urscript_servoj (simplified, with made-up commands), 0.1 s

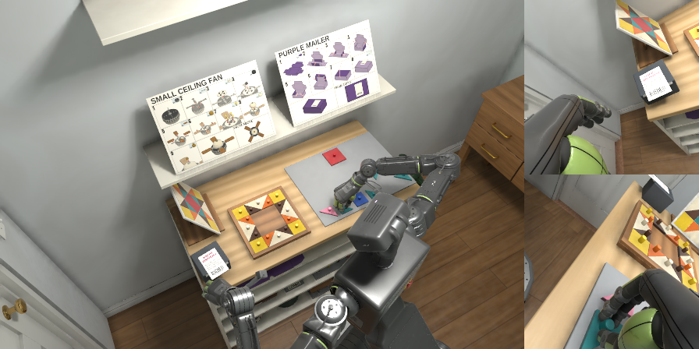R joints 66 87 -83 121 108 -48 -48, 338 -281 851, 0 0 -100, 34 94 0, 6, tips 15 34 124, 24 56 126, 6 56 125, -10 40 61, -21 39 56. L joints 87 100 -43 125 100 -93 28, 308 399 1124, -1 -1 -100, -100 0 1, 96, tips 15 12 123, 21 -106 124, 4 -106 125, -13 -107 122, -28 -104 102. Torso joints 372. Base. Camera -173 638 2400, 46 -41 -79, -72 -70 -5
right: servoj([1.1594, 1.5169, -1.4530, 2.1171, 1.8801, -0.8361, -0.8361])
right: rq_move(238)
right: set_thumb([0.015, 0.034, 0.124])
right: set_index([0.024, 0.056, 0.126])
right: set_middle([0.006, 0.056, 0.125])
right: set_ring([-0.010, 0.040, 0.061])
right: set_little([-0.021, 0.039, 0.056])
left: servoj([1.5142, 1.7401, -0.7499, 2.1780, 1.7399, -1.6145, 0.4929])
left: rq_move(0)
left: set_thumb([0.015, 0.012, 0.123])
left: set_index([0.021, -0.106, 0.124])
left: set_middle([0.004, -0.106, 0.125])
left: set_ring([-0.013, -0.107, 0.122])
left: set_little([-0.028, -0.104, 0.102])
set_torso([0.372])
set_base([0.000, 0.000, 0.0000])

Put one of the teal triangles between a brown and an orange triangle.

right: servoj([1.1697, 1.5213, -1.4415, 2.1230, 1.8839, -0.8543, -0.8252])
right: rq_move(255)
right: set_thumb([0.016, 0.041, 0.123])
right: set_index([0.023, 0.052, 0.125])
right: set_middle([0.006, 0.053, 0.124])
right: set_ring([-0.010, 0.040, 0.060])
right: set_little([-0.021, 0.039, 0.055])
set_base([0.000, 0.000, 0.0001])
